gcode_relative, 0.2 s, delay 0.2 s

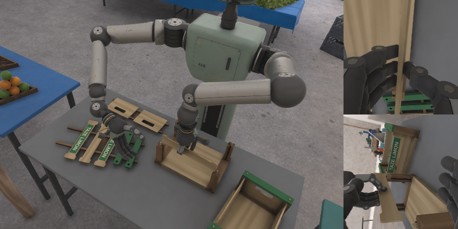R 550 -139 1019, 18 94 -30, 26 -34 -91, 100, tips 0 -59 145, 23 58 147, 0 58 147, -23 58 146. L 440 37 1003, -14 -1 -99, 99 -6 -14, 0, tips 0 10 144, 23 -8 146, 0 -8 146, -23 -8 146. Base. Camera 1062 263 1827, -65 -32 -69, -49 87 6

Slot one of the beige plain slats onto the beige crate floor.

T1 G91 G1 X-0.1 Y0.1 Z0.8 A0.0 B0.0 C0.0 S99.5
